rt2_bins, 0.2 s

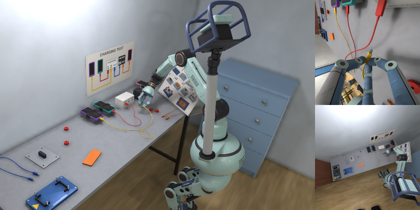R 498 5 76, -1 71 -70, -34 -66 -67, 3, tips 0 -12 146, 6 6 144, -5 6 145. Base. Camera -422 1357 1072, 43 -74 -51, -82 -56 11

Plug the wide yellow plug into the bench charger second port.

0 130 133 136 190 106 108 238 128 128 128 128 128 128 128 128 128 128 128 128
